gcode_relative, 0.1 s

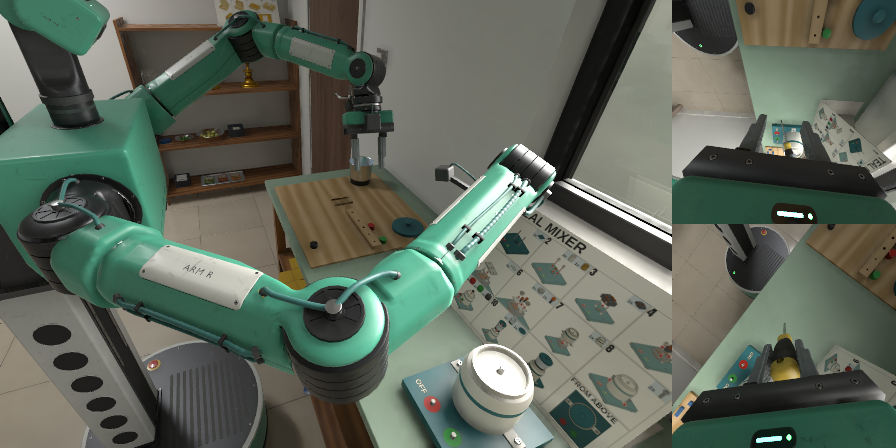R 639 -346 238, -29 27 -92, 67 74 1, 33. L 619 -69 311, -5 -36 -93, 99 -15 1, 50. Base. Camera 275 -729 647, 30 76 -57, 94 -35 3

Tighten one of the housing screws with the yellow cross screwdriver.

T1 G91 G1 X4.0 Y-17.9 Z-1.2 A-2.1 B-2.9 C4.9 S0.1
